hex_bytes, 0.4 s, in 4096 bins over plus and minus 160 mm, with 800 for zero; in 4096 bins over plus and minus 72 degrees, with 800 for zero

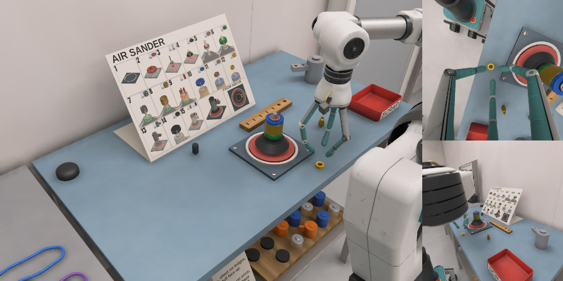R 278 640 778, 0 100 0, -52 0 86, 34, tips 0 -24 200, 20 11 200, -20 12 199. Base. Camera 705, -1 62 79, 100 1 0

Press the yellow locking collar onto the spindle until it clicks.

7F77F28C3802804804CDF800800800800800800800800800800800800
